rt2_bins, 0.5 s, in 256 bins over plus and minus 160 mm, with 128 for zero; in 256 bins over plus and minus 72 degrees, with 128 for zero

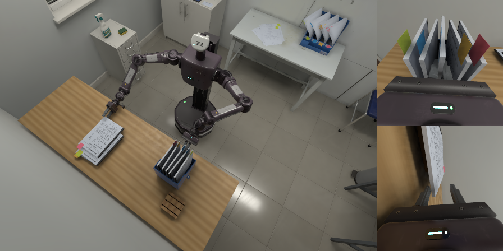R 711 -533 838, 99 -1 -13, 13 0 99, 50. L 738 210 1036, 93 -10 -37, -12 -99 -4, 9. Base. Camera 1116 398 2256, -41 -18 -89, -46 89 3

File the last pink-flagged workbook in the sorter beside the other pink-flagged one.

0 153 153 127 128 128 128 139 128 128 126 128 128 128 255 128 128 128
